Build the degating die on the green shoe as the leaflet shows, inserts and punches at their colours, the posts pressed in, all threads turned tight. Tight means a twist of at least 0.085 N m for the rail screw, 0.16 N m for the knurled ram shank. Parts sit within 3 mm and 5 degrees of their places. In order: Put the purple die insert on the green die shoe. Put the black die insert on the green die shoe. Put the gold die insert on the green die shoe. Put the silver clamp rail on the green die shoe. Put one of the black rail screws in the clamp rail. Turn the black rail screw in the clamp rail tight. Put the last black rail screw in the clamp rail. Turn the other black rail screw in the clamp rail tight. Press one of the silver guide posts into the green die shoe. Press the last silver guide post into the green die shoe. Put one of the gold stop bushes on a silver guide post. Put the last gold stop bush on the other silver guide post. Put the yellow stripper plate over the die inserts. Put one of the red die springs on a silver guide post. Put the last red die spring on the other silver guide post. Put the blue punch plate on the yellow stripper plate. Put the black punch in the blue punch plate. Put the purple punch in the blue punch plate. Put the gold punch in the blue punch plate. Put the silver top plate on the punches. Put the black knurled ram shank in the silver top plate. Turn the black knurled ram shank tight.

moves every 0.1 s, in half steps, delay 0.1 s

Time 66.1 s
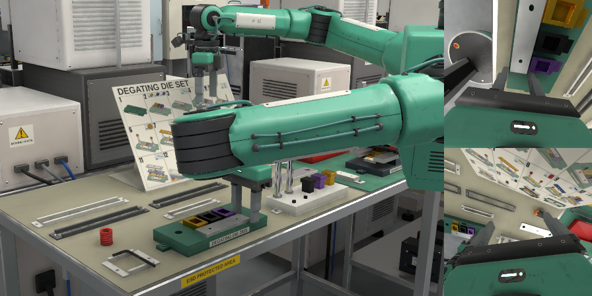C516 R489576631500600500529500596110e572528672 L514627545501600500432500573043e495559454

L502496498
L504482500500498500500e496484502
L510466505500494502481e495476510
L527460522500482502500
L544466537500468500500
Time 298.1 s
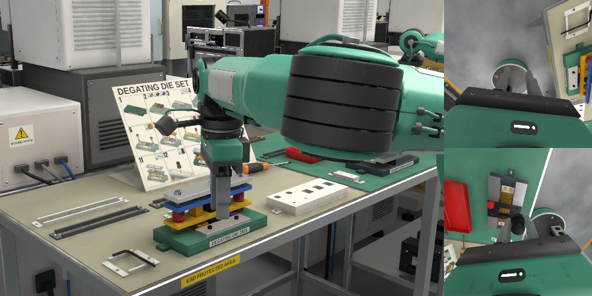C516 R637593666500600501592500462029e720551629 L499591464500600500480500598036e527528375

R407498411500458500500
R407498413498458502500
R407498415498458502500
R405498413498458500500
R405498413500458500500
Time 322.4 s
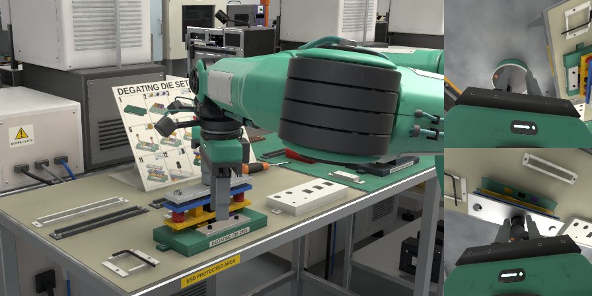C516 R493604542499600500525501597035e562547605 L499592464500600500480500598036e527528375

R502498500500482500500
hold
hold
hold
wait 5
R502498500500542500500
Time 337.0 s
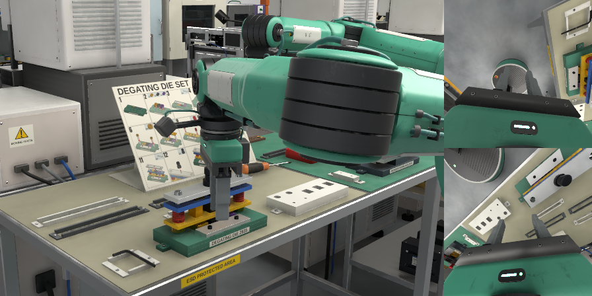C516 R521580563500600500404500473060e583534631 L499592464500600500480500598036e527528375

done
